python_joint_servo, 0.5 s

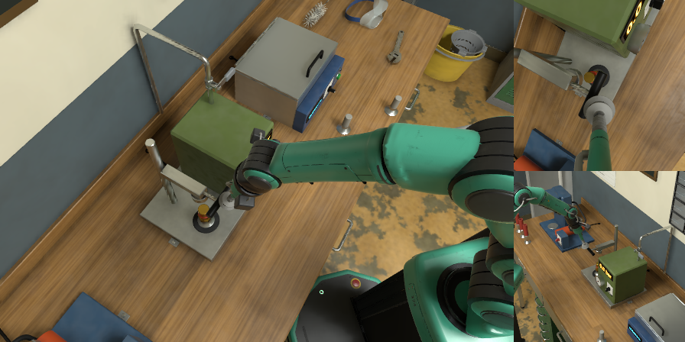R joints 38 23 8 101 -6 30 -108, 458 -329 287, 22 -23 -95, -93 24 -27, 40. Torso joints 928. Camera 502 6 1059, -14 -45 -88, -97 24 4
arm.servo_j([0.665, 0.396, 0.141, 1.770, -0.103, 0.517, -1.881])
arm.gripper.move(0.040)
torso.move(0.928)

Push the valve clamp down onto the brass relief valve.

arm.servo_j([0.682, 0.448, 0.149, 1.727, -0.079, 0.473, -1.876])
